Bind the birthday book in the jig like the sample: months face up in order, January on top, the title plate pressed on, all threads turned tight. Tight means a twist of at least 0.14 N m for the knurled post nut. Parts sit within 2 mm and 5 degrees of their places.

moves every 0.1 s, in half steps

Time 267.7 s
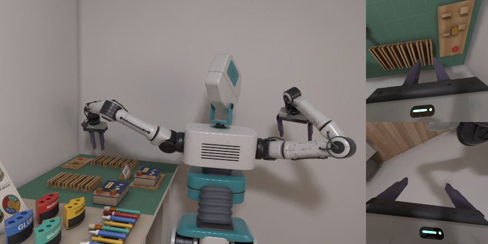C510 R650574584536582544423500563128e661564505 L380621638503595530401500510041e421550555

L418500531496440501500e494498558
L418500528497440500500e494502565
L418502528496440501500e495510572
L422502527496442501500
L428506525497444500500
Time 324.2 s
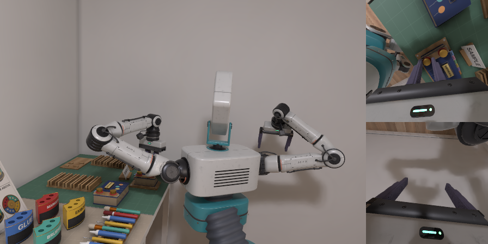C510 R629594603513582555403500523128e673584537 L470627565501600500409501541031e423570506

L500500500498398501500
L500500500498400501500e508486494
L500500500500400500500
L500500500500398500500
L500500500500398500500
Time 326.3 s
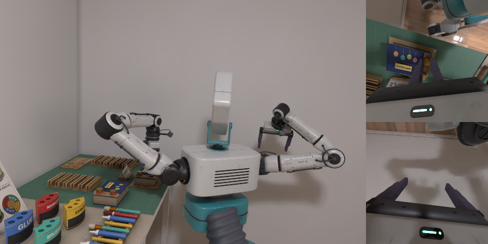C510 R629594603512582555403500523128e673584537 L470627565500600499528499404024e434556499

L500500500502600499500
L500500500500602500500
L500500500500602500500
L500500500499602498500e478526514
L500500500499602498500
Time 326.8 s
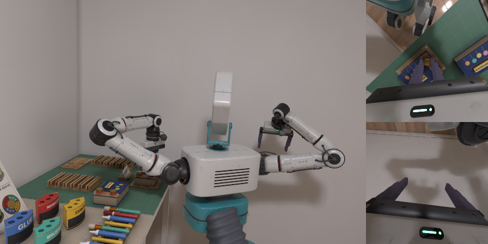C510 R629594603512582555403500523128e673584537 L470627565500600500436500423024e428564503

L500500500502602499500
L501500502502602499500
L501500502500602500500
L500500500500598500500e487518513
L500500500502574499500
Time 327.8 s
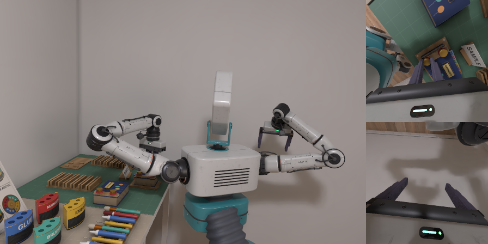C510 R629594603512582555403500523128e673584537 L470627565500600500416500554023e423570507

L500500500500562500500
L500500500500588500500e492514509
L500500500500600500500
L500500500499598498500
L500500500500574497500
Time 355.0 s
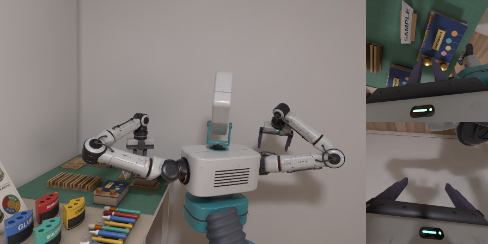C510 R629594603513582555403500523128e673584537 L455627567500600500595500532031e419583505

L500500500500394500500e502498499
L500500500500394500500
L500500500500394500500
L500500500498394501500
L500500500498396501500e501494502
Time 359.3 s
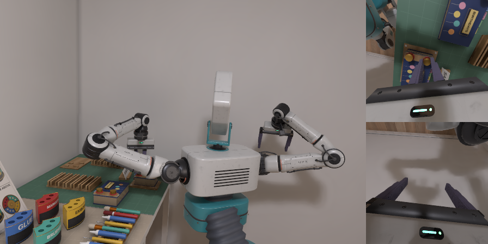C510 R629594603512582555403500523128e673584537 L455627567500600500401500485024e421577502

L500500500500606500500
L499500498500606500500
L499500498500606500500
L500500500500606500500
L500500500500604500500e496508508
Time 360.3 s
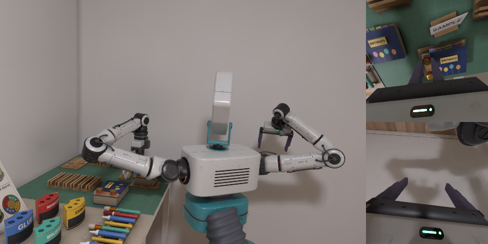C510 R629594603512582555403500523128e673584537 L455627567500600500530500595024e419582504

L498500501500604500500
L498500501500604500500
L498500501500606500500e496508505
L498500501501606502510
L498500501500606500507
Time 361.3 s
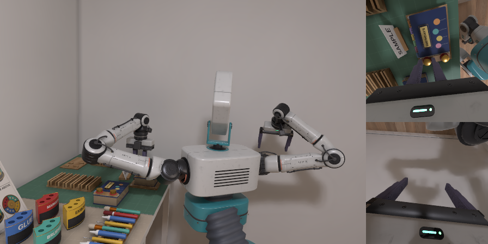C510 R629594603513582555403500523128e673584537 L455628567500600500598500479031e418583505

hold
hold
L500500500500456500500e498504501
L500500500500412500500
L500500500500396500500
L500500500500394500500
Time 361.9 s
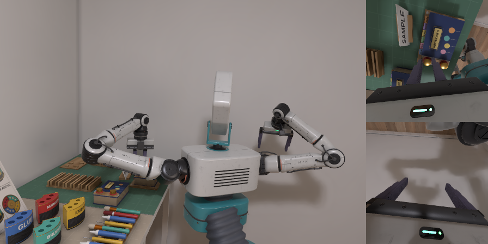C510 R629594603513582555403500523128e673584537 L455628567500600500595500532031e418583505

L500500500501394502500
L500500500501394502500e502498499
L500500500500394500500
L500500500500394500500
L500498500500396500500
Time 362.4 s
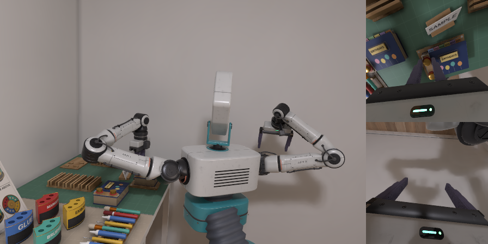C510 R629594603513582555403500523128e673584537 L455628567500600500523500597031e419581504

L500500500500396500500
L500500500500394500500e502496499
L500500500500394500500
L500500500500394500500
L500500500500394500500
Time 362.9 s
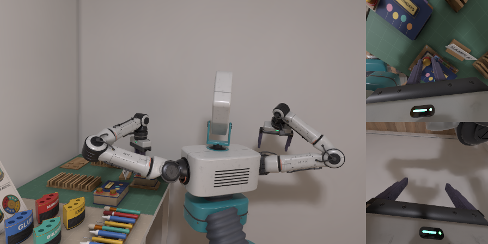C510 R629594603513582555403500523128e673584537 L455627567500600500430500571031e420580503

L500500500500396500500e502496499
L500500500500396500500
L500500500500394500500
L500500500500394500500
L500500500499394498500e503494498
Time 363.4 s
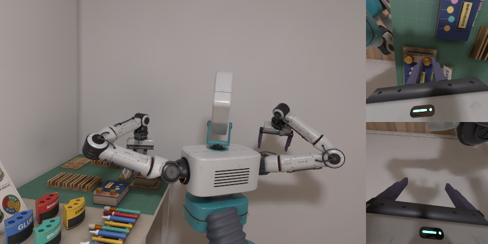C510 R629594603513582555403500523128e673584537 L455627567500600500402500479031e421577502

L500500500500394500500
L500500500500396500500
L502500499500396500500
L500500500500394500500e505492496
L500500500500394500500
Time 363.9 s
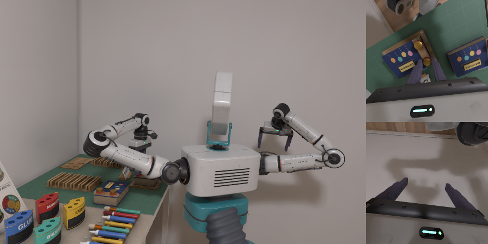C510 R629594603513582555403500523128e673584537 L455627567500600500466500406031e423574500

L500500500500394500500
L500500500500394500469
L500500500500396500500e508488494
L500500500500402500500
L500500500500440500500
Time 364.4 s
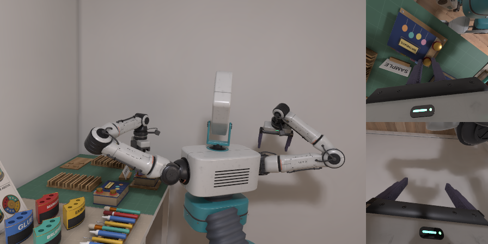C510 R629594603513582555403500523128e673584537 L455628567500600500560499420024e425570499

L500498500501480502500
hold
hold
hold
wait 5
L498498501500544500500
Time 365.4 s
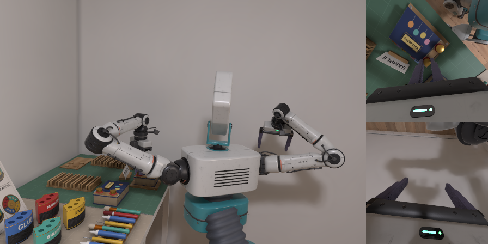C510 R629594603513582555403500523128e673584537 L455628567500600500567500426023e425570498

L498498501500590500500e489516509
L500498500500604500500
L500498500500604500500
L500498500502606499500
L500498500502606499500e490518507
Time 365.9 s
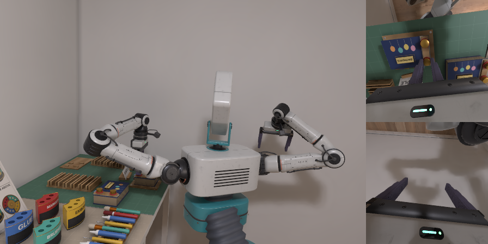C510 R629594603513583555403500523128e673584537 L455628567500600500479500402023e423574500

L500498500500606500500
L500498500500600500500
L500496500500576500500
L500496500500550500500
L500498500500536500500
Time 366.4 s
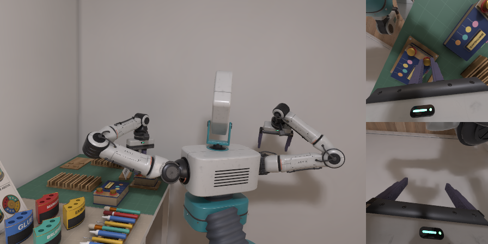C510 R629594603513583555403500523128e673584537 L455628567500600500416500446023e422576501

L500498500500534500500
L500498500500534500500e495510504
L500498500500540500500
L500498500502564499500
L500498500502586499500
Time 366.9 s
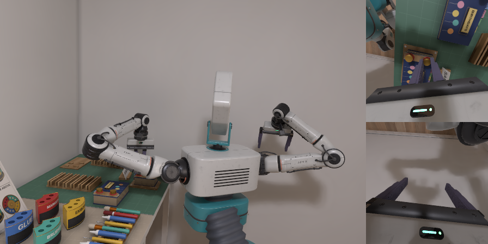C510 R629594603512582555403500523128e673584537 L455628567500600500401500486023e421578502

L500498500500574500500
L500498500500550500500
L500498500500536500500
L500498500500534500500
L500498500500534500500
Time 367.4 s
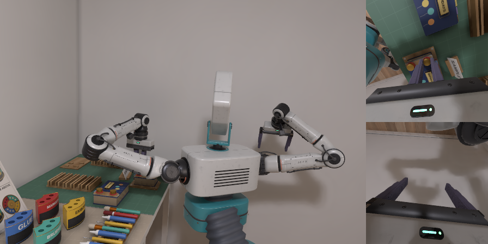C510 R629594603513583555403500523128e673584537 L455628567500600500407500536023e420579502

L498498501500540500500
L498498501500564500500e495510506
L500498500500590500500
L500498500500604500500
L498498501500602500500
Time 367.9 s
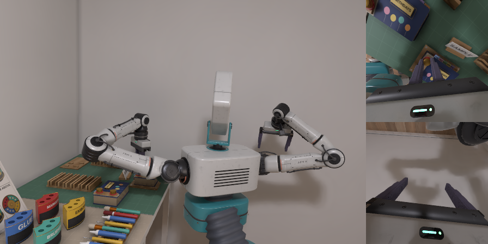C510 R629594603513582555403500523128e673584537 L455628567500600500452500587023e420580503

L498498501500576500500
L498498501500548500500
L498498501500536500500
L498498501500534500500
L498498501500534500500
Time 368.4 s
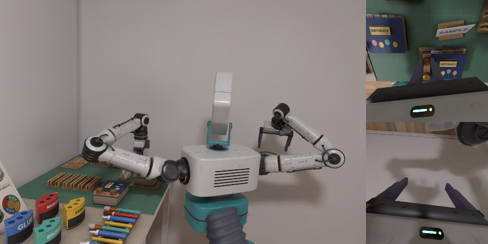C510 R629594603512582555403500523128e673584537 L455628567500600500501500600023e419581504

L498498501501540502500
L498498501501564502500e496508505
L498498501500586500500
L498498501500574500500
L500500500500472500500
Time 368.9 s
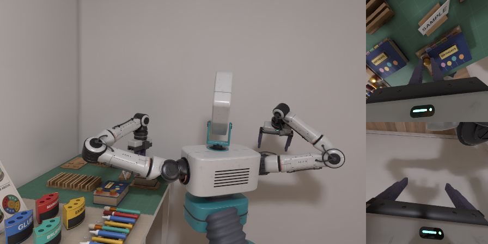C510 R629594603512582555403500523128e673584537 L455628567500600500556500583024e419582505

hold
hold
hold
hold
L500498500500542500500
L500500500500580500500
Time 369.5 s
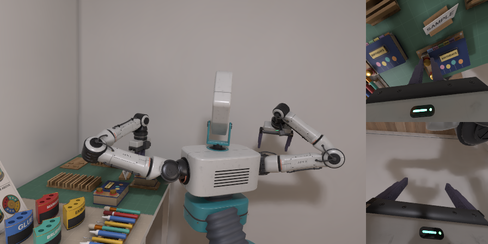C510 R629594603513583555403500523128e673584537 L455628567500600500547500588023e419582504

L502500499500560500500
L502500499500524500500
hold
hold
hold
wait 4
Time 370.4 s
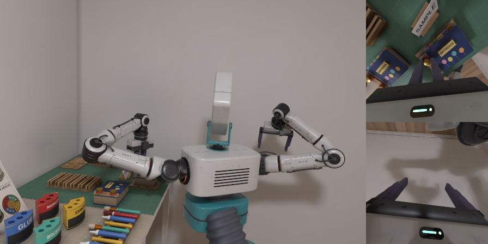C510 R629594603513582555403500523128e673584537 L455628567500600500569500573024e419582504

L500500500500544500500e496508505
L500502500500590500500
L500502500500606500500
L500500500500598500500
L500500500499562498500
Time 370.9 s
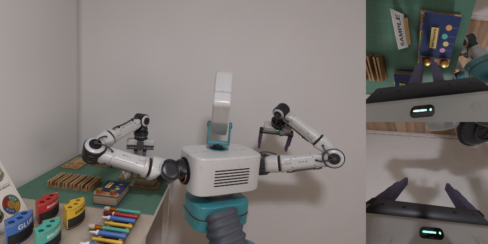C510 R629594603513582555403500523128e673584537 L455628567500600500600500506024e418583505

hold
L500500500500506500500
hold
L500500500500502500512
hold
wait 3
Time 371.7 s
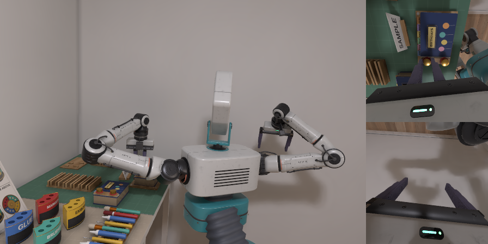C510 R629594603512582555403500523128e673584537 L455628567500600500600500502036e418583505

hold
hold
hold
L500466500500500500524
L500430500e506474511
L502408499e511462517
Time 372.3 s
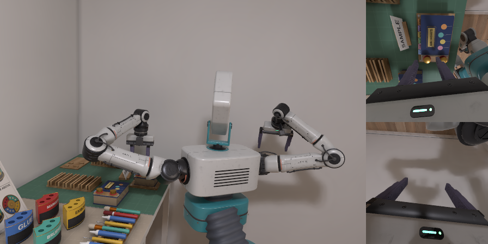C510 R629594603513582555403500523128e673584537 L455620567500600500600500502060e419580506

L500402500
L500414500e522448509
L500436500e525450496
L500466500e517468492
L500490500
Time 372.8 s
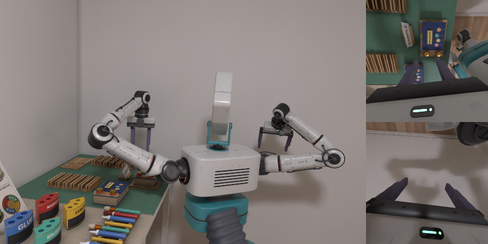C510 R629594603513582555403500523128e673584537 L455600567500600500600500501060e424568508

L500500500
hold
hold
hold
hold
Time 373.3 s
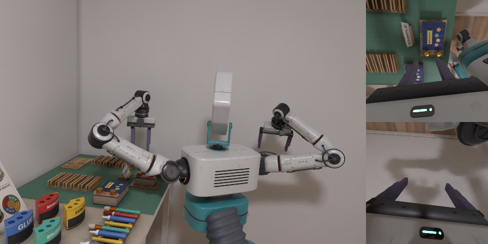C510 R629594603513582555403500523128e673584537 L455600567500600500600500501060e424568508

hold
hold
hold
hold
hold
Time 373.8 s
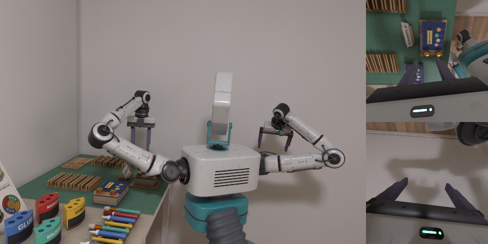C510 R629594603513582555403500523128e673584537 L455600567500600500600500501060e424568508

done
